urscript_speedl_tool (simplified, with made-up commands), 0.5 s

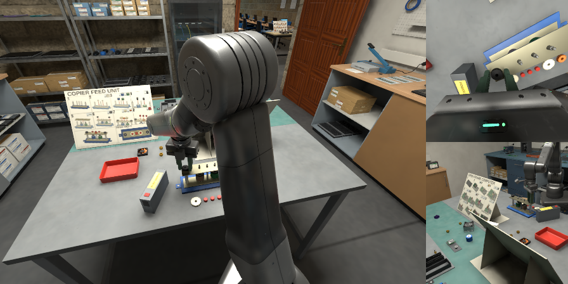R -109 516 516, 0 100 0, 99 0 -17, 31. Base. Camera 625, 0 61 80, 100 0 0

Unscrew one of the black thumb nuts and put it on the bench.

speedl(in_tool([0.001, 0.000, 0.000, 0.01, -0.01, 2.22]), a=5)
rq_move(184)
set_base([0.000, 0.000, 0.000])
